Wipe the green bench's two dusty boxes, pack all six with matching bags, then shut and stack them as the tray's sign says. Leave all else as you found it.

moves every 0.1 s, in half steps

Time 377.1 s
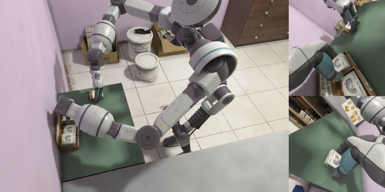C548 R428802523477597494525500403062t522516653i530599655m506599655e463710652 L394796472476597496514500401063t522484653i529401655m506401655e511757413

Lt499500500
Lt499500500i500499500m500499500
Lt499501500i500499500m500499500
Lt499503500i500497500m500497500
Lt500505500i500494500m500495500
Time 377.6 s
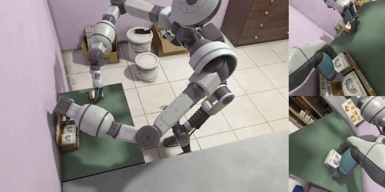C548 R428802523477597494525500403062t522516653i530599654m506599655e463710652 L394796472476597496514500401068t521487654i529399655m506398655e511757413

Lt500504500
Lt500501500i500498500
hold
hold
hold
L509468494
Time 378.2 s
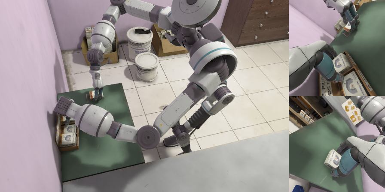C548 R428802523477597494525500403062t522516653i530599654m506599655e463710652 L394796472476597496514500401075t521490654i529394655m506394655e511757413

R500494500 L523436483
R500466498 L548430461
R498436488 L573452444502500498500
R486430456500502502500e481468475 L589472430501498496500
R473444424501502504500e460470440 L594482425e582496426
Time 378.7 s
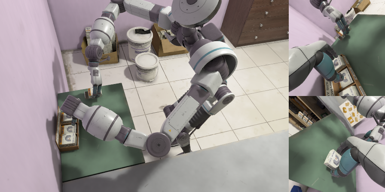C548 R426791518476597493524500403062t522516653i530598654m506599655e462706651 L409782460476597496515499401075t521490654i529394655m506394655e521754400

R463460401501504504500e448476416 L593492423501500496500e588494428
R460468396499504504500e448482408 L593490423503500495500
R462470393499504504500e452484405 L594488427
R464470395499504506500e458486408 L597488429501500494500
R464464395497504507500e464484407 L594484427
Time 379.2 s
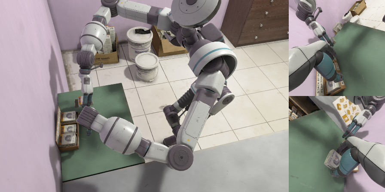C548 R416782491472596494521500402062t522516653i530598654m506599655e450702628 L433779442479598497515500401075t521490654i529394655m506394655e544752384

R464470395497504507500e468482406 L594488425501500496500
R462472395e472484404 L594492425501498496500
R462472395499504506500 L594490427
R460468396499504506500 L594486425501500496500
R465472399499504506500 L594488427501500496500
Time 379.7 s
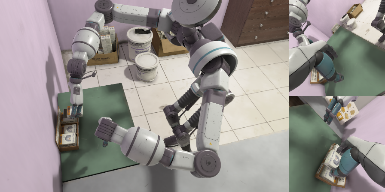C548 R407774465469595494518500402062t522516653i530598654m506599655e443698603 L457776423481598497516500401075t521490654i529394655m506394655e570745372

R467474409e490490412 L584490435501500496500
R473478424499502504500 L569492446
R483486454499502504500 L541496470501500496500
hold
R496498503 L500500502500500498500
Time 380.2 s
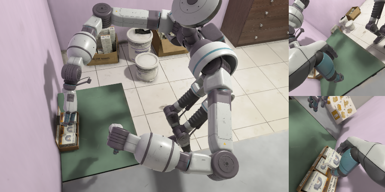C548 R403771452467594495516500401062t522516653i530598654m506599655e441697587 L469774414482598498516500401075t521490654i529394655m506394655e585739368

hold
hold
R500504498
R496518499499498496500
R490534500501496494500
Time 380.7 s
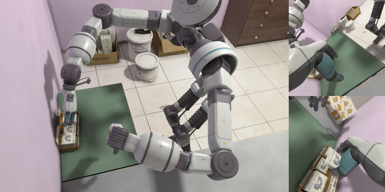C548 R402773452468595494517500402062t522516653i530598654m506599655e441698588 L469774414483598497516500401075t521490654i529394655m506394655e585739368

R484546501502496491500
R486550499502498489500
R487552498502500489500e498538480
R489552498500500492500e498534480
R491544498
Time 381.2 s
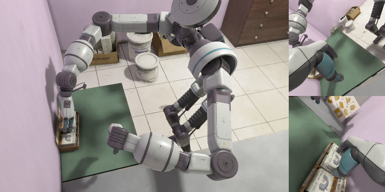C548 R399786451476597495519500402062t522516653i530598654m506599655e441708584 L469775414483598497516500401075t521490654i529394655m506394655e585739368

R494530499500500498500
R492516500
R487506498
R487500498
R496500499t500510499i500494500m500496499
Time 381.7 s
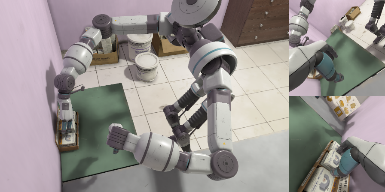C548 R396789451476597495519500402062t522516653i530599654m506599655e441712582 L469774414483598497516500401075t521490654i529394655m506394655e585739368

Rt500503500i500498500m500499500
Rt499500500i500501500m500501500
Rt500499500
Ri500501500m500501500
Rt500499500m500501500
Rt500497500i500503500m500503500
Rt499495500i500505500m500505500
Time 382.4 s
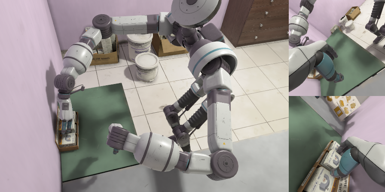C548 R396789451476597495519500402068t522513654i530601655m506601655e441712582 L469774414483598497516500401075t521490654i529394655m506394655e585739368

Rt499496500i500506500
Rt499499500i500503500
hold
hold
hold
R506468501
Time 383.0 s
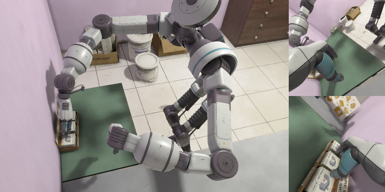C548 R396789451476597495519500402075t521510654i530606655m506606655e441712582 L469774414483598497516500401075t521490654i529394655m506394655e585739368

R516438507t500501500i500498500m500498500e500458520
R530418527i500499500m500499500e500440545
R543430555t500506500i500496500m500498499
R555450585t500502500i500499500
R559466609t500503500i500497500m500498500e517464621
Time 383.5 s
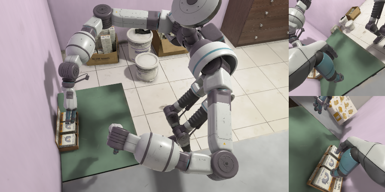C548 R405773461475597495519500402069t521514654i530603655m506603654e442701595 L469774414482598497516500401075t521490654i529394655m506394655e585739368

R556478626501500496500t500499500i500501500m500500501e525474632
R549480631501500494500e533482634
R536488638502498491500i500501500e539498629
R522492638504496489500e544506624
R506500641504496487500e548518617
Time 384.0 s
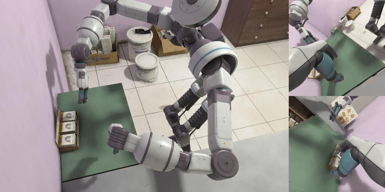C548 R416768494479598495520500402070t521513654i530603655m506603655e450697628 L469775414483598497516500401075t521490654i529394655m506394655e585739368

R494500642504496487500e551518606
R490502642503496485500e553514598
R490508642505496485500
R488500641503496485500
R488504643505496485500m500500499e558514579
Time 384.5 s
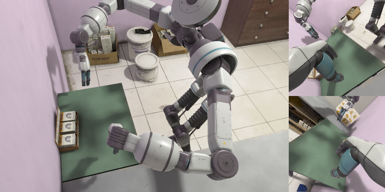C548 R414768529489599497523499403070t521513654i530603655m506603655e464702653 L469774414482598497516500401075t521490654i529394655m506394655e585739368

R489504645504496487500e556508571
R489502638504496487500e555504563 Le500496498
R490504622504496489500e546506550
R491500595504498491500
R494504556
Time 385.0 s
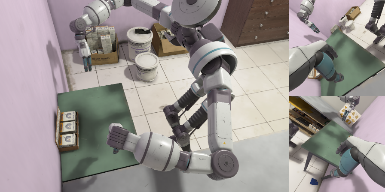C548 R412769561498600499526499403070t521513654i530603655m506603654e476703668 L469774415483598497516500401075t521490654i529394655m506394655e585739367

hold
hold
hold
hold
R497504505t500503500i500496500m500497500 L534498487
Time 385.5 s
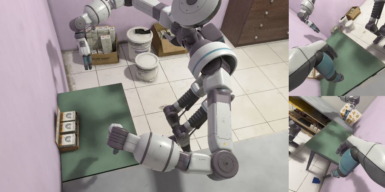C548 R412769563499600500526500403070t521513654i530603655m506603654e477704669 L469774414483598497516500401075t521490654i529394655m506394655e585739367

R494508509t500504500i500495500m500495500 L571496475
R492508512498500502500t500504500 L601492463500502500500
R490508512499500504500m500499500 L613492461
R486512515499500504500t500500499m500499500 L615492460500502500500
R485516517499500504500t500501500i500499500 L615494460500502500500
